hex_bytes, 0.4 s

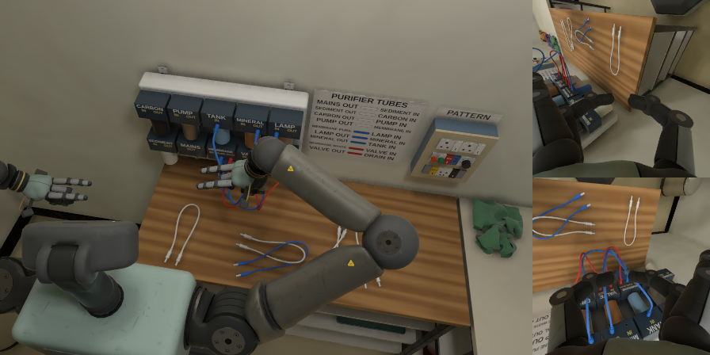R -67 935 593, -36 92 17, -93 -37 5, 17, tips 0 -18 129, 23 103 129, 0 17 130, -23 103 129. L -571 1077 637, 71 71 3, -71 70 11, 18, tips 0 18 128, 23 -103 129, 0 -17 130, -23 -103 129. Base. Camera 1329, 1 83 56, 100 -2 0

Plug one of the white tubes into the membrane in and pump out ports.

8BFBF9A907F08E346ADC78008008008008008008008008008008008007FC80E7FB800800800DB8800800800800800800800800800800800800800800800
